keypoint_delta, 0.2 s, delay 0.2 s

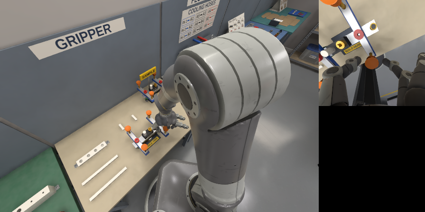R 40 707 352, 5 100 1, 97 -6 23, 60, tips 0 -42 176, 30 123 158, 0 41 178, -30 123 159. Base. Camera 1725, 0 80 59, 100 0 0

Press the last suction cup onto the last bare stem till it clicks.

R500469500495501499504500502t500500500i500501500m500501500r500502499 B500500500
